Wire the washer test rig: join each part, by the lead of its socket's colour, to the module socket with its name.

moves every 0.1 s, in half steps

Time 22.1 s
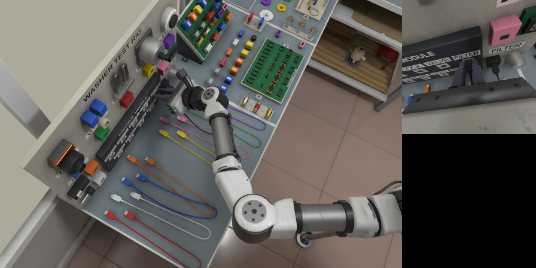C567 R486740385427558537545499589016e548686278

hold
hold
R500498500
hold
hold
hold
R500500500
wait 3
R500500500500500500510
hold
hold
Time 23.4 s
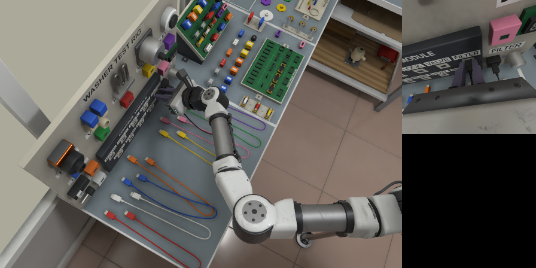C567 R486740385427558537545499589016e548686278

hold
hold
hold
R507498497
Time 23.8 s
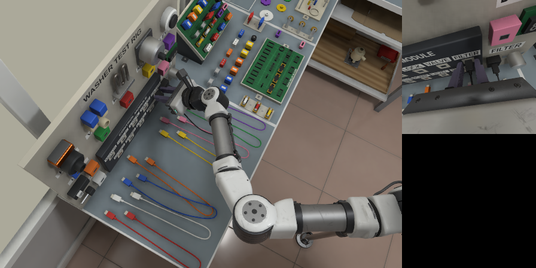C567 R486740385427557537545499589026e548686278

R532488483
R557478467
R572472451502500499500
R572472438
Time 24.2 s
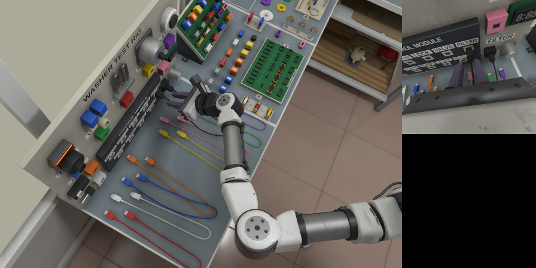C567 R498736377427557538545499589026e549685269

R552482416500502500500
R529492401
R514500392499502498500
R511502391
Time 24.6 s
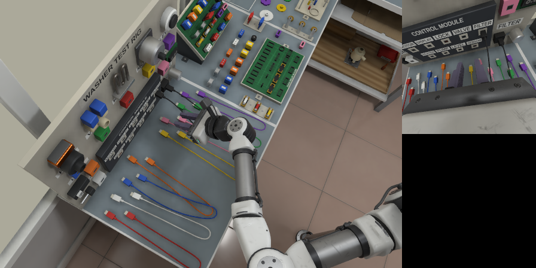C567 R504734357428558539547499588026e554682249

R507506393500502500500
R504514395500502500500
R492532402499504498500
R483546417
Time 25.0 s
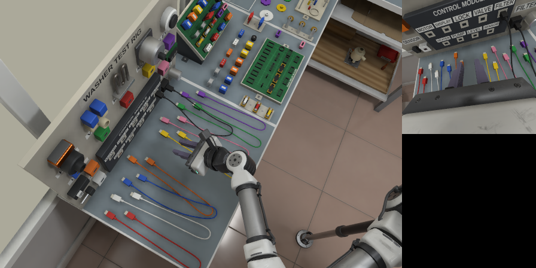C567 R503739336429558540549499587026e565680230

R481548440
R484538461
R492520482
R497508495
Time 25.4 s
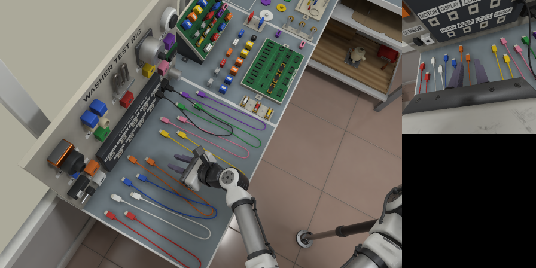C567 R500745329429558540549499587026e570683224

R500500500
hold
R495502503
R476518511501500502500
R458536519499498503500
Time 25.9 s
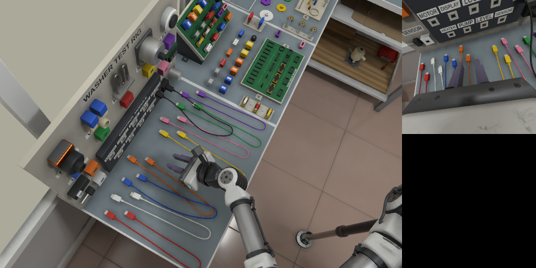C567 R498747329429558540549499587026e569684226

R445554524
R440564523
R445572519500498500500
R452572516
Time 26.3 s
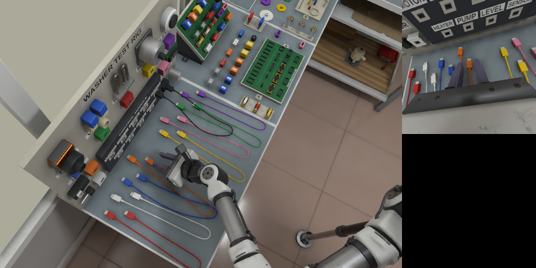C567 R487759334428557539547500588026e564693235

R466560512
R477544507
R486532502
R492524502
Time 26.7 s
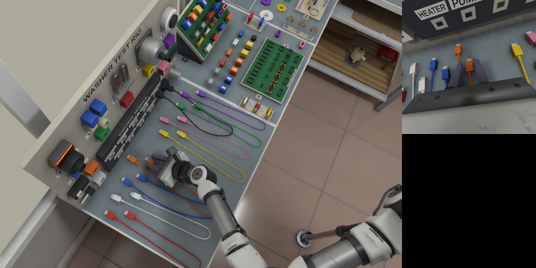C567 R481769336428557539547500588026e562700241

R496514502
hold
hold
R500500500500500500474
R500500500
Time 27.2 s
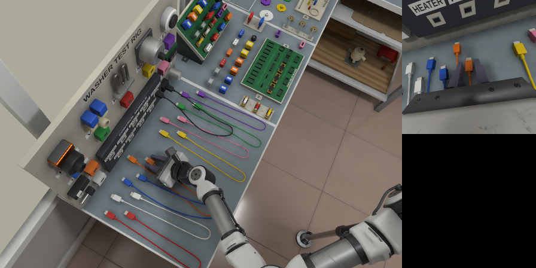C567 R480771336428557539547500588026e562701242

hold
hold
hold
hold
hold
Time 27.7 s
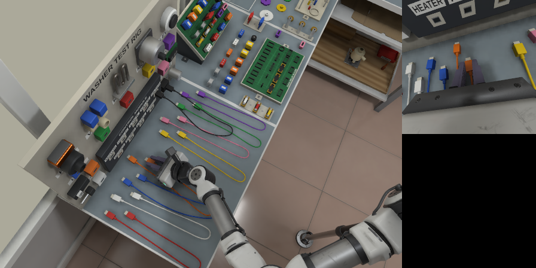C567 R480771336428557539547500588016e562701242

R508482498
R518458496
R522430494e504460471
R521414497e501446473
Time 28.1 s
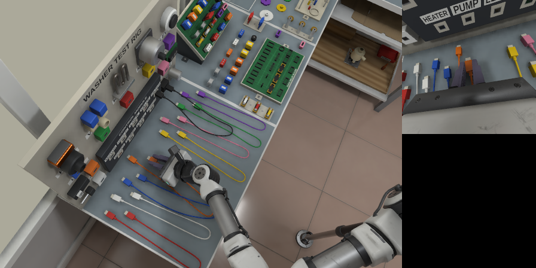C567 R483763336428557539547500588016e563696238

R518406500500498500500
R513404505
R502416523
R487434548502498499500
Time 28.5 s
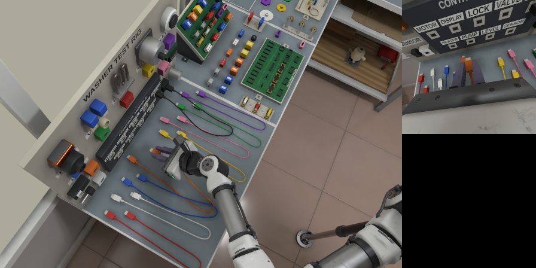C567 R486744337427557538546500589016e561683236

R470462569
R458486575501498502500
R454500563
R460504543
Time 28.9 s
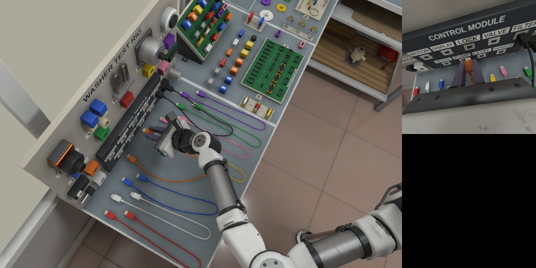C567 R479739351427557537545499589016e554681249

R474504521
R490504507
R498502501
hold
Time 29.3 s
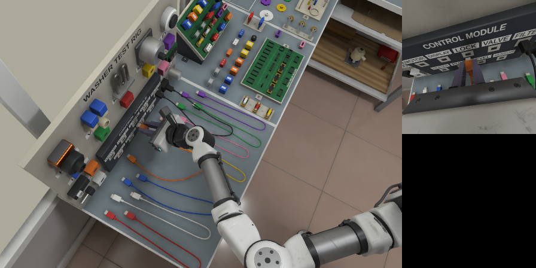C567 R475740354427557538545499589016e553681253

hold
R495500503
R487500506499498498500
R485502509
R487502510
